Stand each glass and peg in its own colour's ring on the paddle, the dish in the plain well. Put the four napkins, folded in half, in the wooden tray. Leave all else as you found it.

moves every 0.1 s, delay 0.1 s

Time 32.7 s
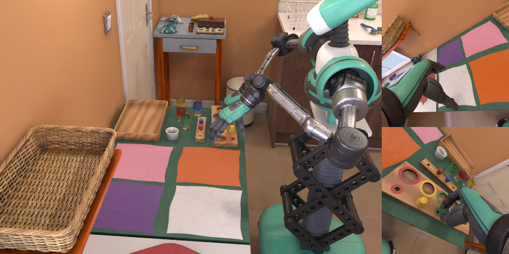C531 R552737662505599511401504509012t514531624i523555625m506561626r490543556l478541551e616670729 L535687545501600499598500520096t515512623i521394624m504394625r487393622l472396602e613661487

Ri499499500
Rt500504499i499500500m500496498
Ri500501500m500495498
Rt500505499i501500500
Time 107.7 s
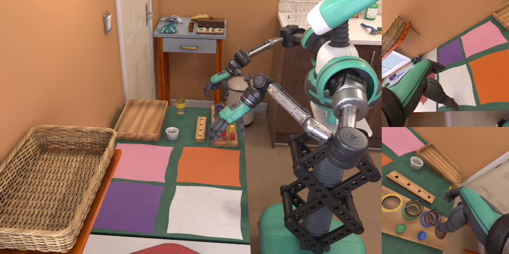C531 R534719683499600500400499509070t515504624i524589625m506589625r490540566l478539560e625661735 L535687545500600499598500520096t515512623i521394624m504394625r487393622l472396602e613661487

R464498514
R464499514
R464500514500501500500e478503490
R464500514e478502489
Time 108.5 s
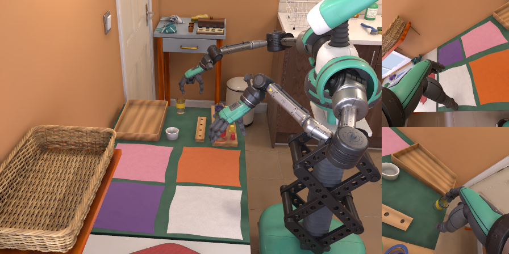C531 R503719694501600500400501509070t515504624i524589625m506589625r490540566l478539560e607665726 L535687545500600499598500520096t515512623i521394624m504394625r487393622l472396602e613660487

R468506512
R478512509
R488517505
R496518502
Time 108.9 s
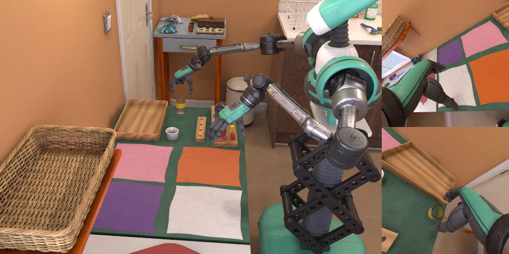C531 R492722698501600500400501509070t515504624i524589625m506589625r490540566l478539560e598666719 L535687545500600499598500520096t515512623i521394624m504394625r487393622l472396602e613661487

R499515501
R500509500
hold
hold
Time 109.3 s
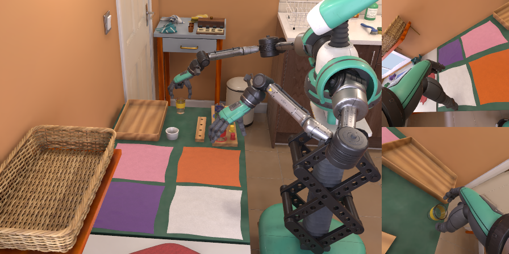C531 R491728699500600500400500509070t515504624i524589625m506589625r490540566l478539560e598669717 L535687545500600499598500520096t515512623i521394624m504394625r487393622l472396602e613661487

hold
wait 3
R500502500t500502500i500499500m500499500
R500505501t500507500i500496500m500497500r500500499l501500499
R500509501t500502500i500498500m500498500r501500500l501500500
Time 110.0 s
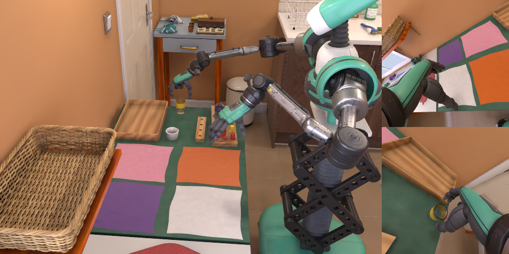C531 R491728699500600500400500509069t515505624i524589625m506589625r490540566l478539560e598669717 L535687545500600499598500520096t515512623i521394624m504394625r487393622l472396602e613661487

R500511500499500500500
R500512500
R500512500r499500500
R500510500r499500500
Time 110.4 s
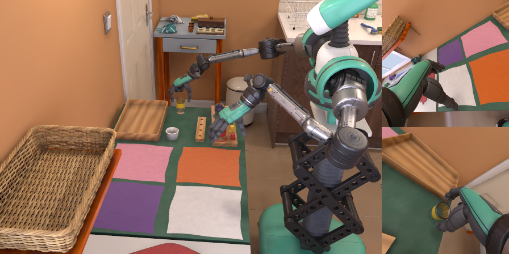C531 R491733699500600499400500509065t515507624i524587625m506587625r491540566l479539560e597671716 L535687545500600499598500520096t515512623i521394624m504394625r487393622l472396602e613661487

R500507500
R500504500
hold
hold
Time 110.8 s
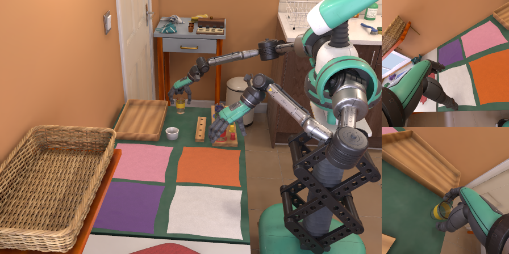C531 R491736699500600499400500509065t515507624i524587625m506587625r490540566l479539560e597672715 L535687545500600499598500520096t515512623i521394624m504394625r487393622l472396602e613661487

hold
Rt500505500i500494500m500495500
hold
Ri500494500m500495500
Rt500504500i500495500m500495500
Rt500504500i500495500m500495500
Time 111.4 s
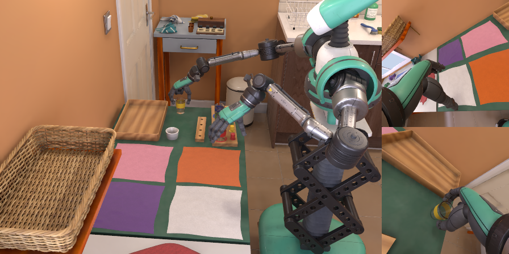C531 R491736699500600499400500509056t515511624i524581625m506583625r490540566l479539560e597672715 L535687545500600499598500520096t515512623i521394624m504394625r487393622l472396602e613661487

Rt500504500i500495500m500495500
Rt500504500i500495500m500495500
Rt500504500i500495500m500495500
Rt500504500i499500500m500495500
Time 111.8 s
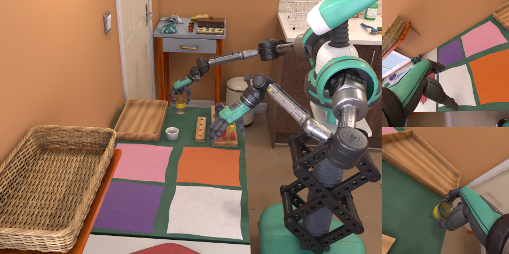C531 R491736699500600499400500509046t515515624i524575625m506576625r490540566l479539560e597672715 L535687545500600499598500520096t515512623i521394624m504394625r487393622l472396602e613661487

Rt500502500i500499500m500499500
Rt501509499i499496500m500497499r500500498l500501498
Rt501515498i499492499m500494498r500500497l500500497
Rt501517497i499491498m500492497l501500497
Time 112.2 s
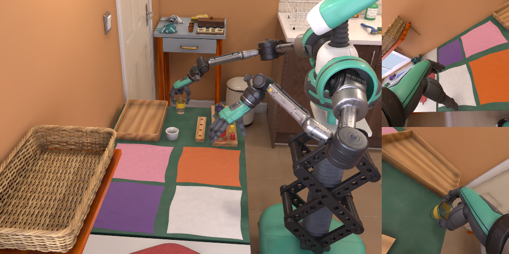C531 R491736699500600499400500509043t515516625i524575626m506575626r490540566l479539559e597672715 L535687545500600499598500520096t515512623i521394624m504394625r487393622l472396602e613661487

Rt501518497i499489498m500490497r500500497l501500497
Rr500500497
Rl500500498
Rr500500497l500500498
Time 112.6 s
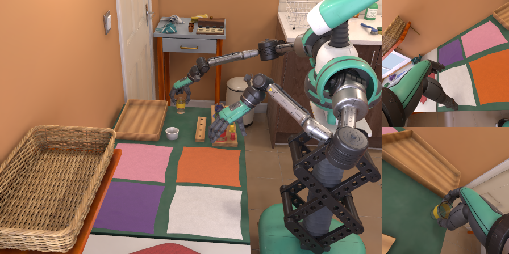C531 R491736699500600499400500509041t515517625i524573625m506574625r490540562l479539556e597672715 L535687545500600499598500520096t515512623i521394624m504394625r487393622l472396602e613661487

R500498500
R500495500i499491498r500501497l500501498
R500490500
R500487500
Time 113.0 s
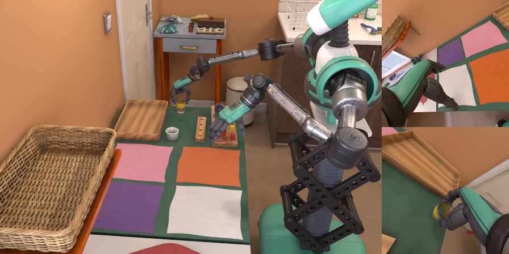C531 R491735699500600499400500509041t515517625i524573625m506574625r490540558l479540553e597672715 L535687545501600499598500520096t515512623i521394624m504394625r487393622l472396602e613661487

R500484500t501519496r500501499l500501499
R500481500e500490504
R502479498
R504478494t500518496r500501499l500501499
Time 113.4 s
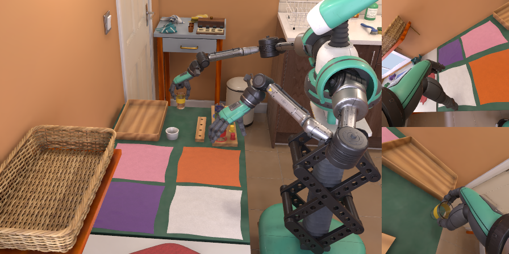C531 R491728699500600500400500509041t515517624i524573625m506574625r490541557l478541552e598669716 L535687545500600499598500520096t515512623i521394624m504394625r487393622l472396602e613661487

R506480487
R509485479
R512492473r499501499
R514497471
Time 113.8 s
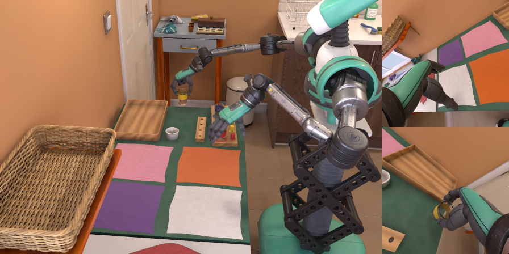C531 R494721692500600499400500509041t514517624i524573625m506574625r490542556l478542551e599667719 L535687545501600499598500520096t515512623i521394624m504394625r487393622l472396602e613660487

R514499470
R514499470
R513499470
R513499470e497500498
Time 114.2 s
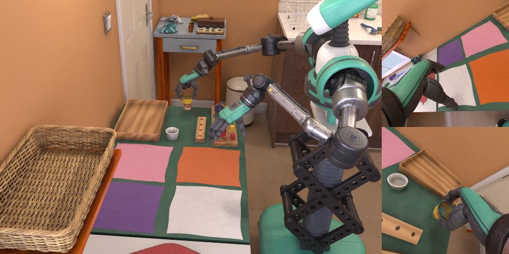C531 R500720680500600499400500510041t514517624i524573625m506574625r490543556l478542551e600668719 L535687545501600499598500520096t515512623i521394624m504394625r487393622l472396602e613660487

R514499470
R514499471
R513499471
R513499471
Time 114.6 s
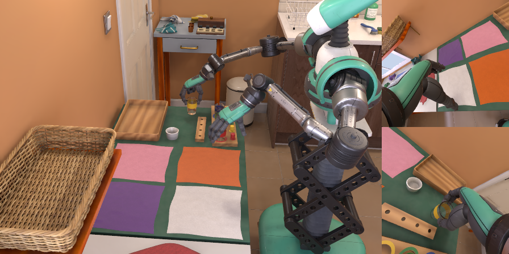C531 R506720668500600499400500510041t514517624i524573625m506574625r490543556l478542551e599669718 L535687545501600500598500520096t515512623i521394624m504394625r487393622l472396602e613661487

R514499470
R515500470
R517500472
R521500476
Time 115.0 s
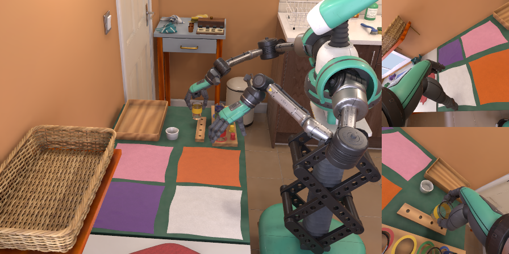C531 R512720655500600499400500509041t514517624i524573625m506574625r490543556l478542551e597671715 L535687545500600499598500520096t515512623i521394624m504394625r487393622l472396602e613661487

R525499483e502500502
R529499489t502519496m500492498e506499506
R531500494e510500509
R532501495500500499500e511501509
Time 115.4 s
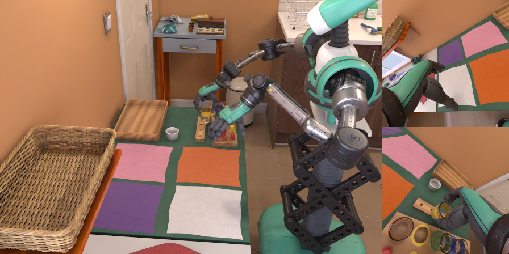C531 R522720649500600499400500510041t515517624i524573625m506574625r490543556l478542551e598672716 L535687545501600500598500520096t515512623i521394624m504394625r487393622l472396602e613661487

R530502497e511501509
R527504497e510502507
R522509498e508503505
R515513498
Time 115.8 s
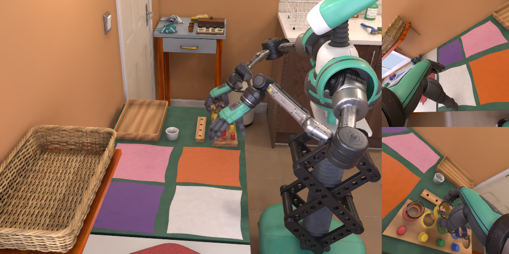C531 R535721647500600499400500510041t515518624i524573625m506574625r490543556l478542551e603672719 L535687545501600500598500520096t515512623i521394624m504394625r487393622l472396602e613660487

R508515499
R503514500
R501513500
R500510500
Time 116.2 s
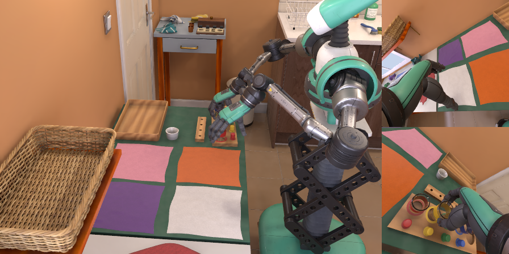C531 R538728647500600499400500510041t515518624i524573625m506574625r490543556l478542551e605674720 L535687545500600500598500520096t515512623i521394624m504394625r487393622l472396602e613661487

R500506500
R500503500
hold
R500499500
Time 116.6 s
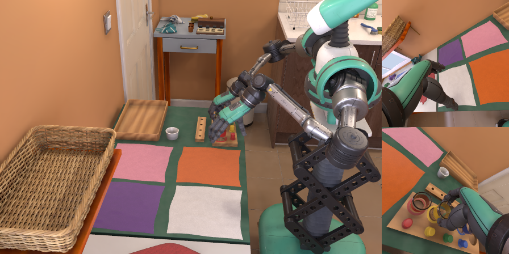C531 R538730647500600499400501509041t515518624i524573625m506574625r490543556l478542551e605675720 L535687545500600499598500520096t515512623i521394624m504394625r487393622l472396602e613661487

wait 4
R500500500
hold
R500502500
R500503500
R500503500
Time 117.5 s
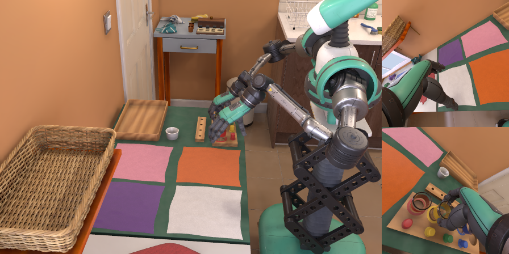C531 R538730647500600499400500509041t515518624i524573625m506574625r490543556l478542551e605676720 L535687545500600499598500520096t515512623i521394624m504394625r487393622l472396602e613661487

R500503500
R501503500
R501504500
R500504500
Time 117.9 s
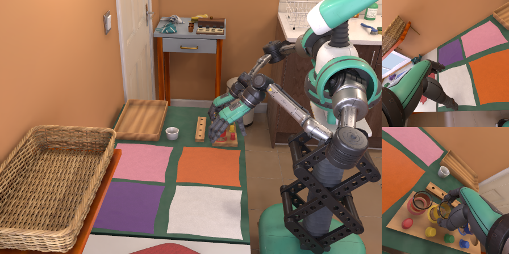C531 R538732647500600499400501509041t515518624i524573625m506574625r490543556l478542551e605676719 L535687545500600499598500520096t515512623i521394624m504394625r487393622l472396602e613661487

R500504499
R500503499
R500503500
R500503500
